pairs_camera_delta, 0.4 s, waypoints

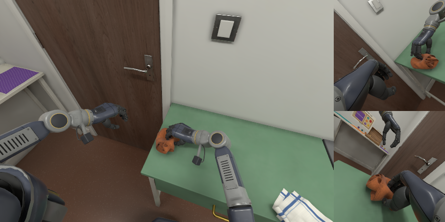R 22 136 718, -37 43 82, -76 -65 -1, 25, tips 15 23 125, 21 64 126, 4 62 126, -12 62 122, -28 90 109. L -195 48 643, 24 45 86, -65 73 -20, 28, tips 15 -25 125, 21 -68 125, 4 -68 125, -13 -69 121, -28 -71 109. Base. Camera 1455, 0 -67 -75

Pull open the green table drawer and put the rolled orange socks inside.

R: position x=-4 y=-1 z=+2 grip=-20 thumb thumb_x=+0 thumb_y=+4 thumb_z=-1 index index_x=+0 index_y=-9 index_z=+0 middle middle_x=+0 middle_y=-10 middle_z=+0 ring ring_x=+0 ring_y=-8 ring_z=+0 little little_x=+0 little_y=+0 little_z=+0 | L: position x=+0 y=+0 z=+0 grip=+1 thumb thumb_x=+0 thumb_y=+0 thumb_z=+0 index index_x=+0 index_y=+0 index_z=+1 middle middle_x=+0 middle_y=+0 middle_z=+1 ring ring_x=+0 ring_y=+0 ring_z=+0 little little_x=+0 little_y=+0 little_z=+0 | base forward=+0 left=+0 turn_left=+0.0
